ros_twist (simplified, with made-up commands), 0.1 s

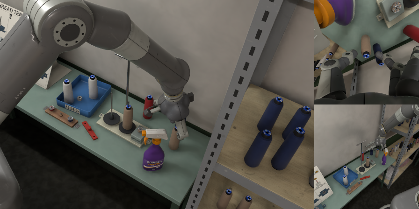R 695 -51 813, 23 -2 -97, 30 95 5, 52, tips 0 -39 176, 30 125 157, 0 37 178, -30 123 158. Camera 129 -537 1642, 49 52 -70, 79 -60 10

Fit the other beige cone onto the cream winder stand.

twist: {linear: {x: 0.009, y: 0.006, z: -0.064}, angular: {x: 0.00, y: 0.00, z: 0.00}}
gripper: {position: 0.052}
thumb: {thumb_x: 0.000, thumb_y: 0.000, thumb_z: 0.000}
index: {index_x: 0.000, index_y: 0.000, index_z: 0.000}
middle: {middle_x: 0.000, middle_y: 0.000, middle_z: 0.000}
ring: {ring_x: 0.000, ring_y: 0.000, ring_z: 0.000}
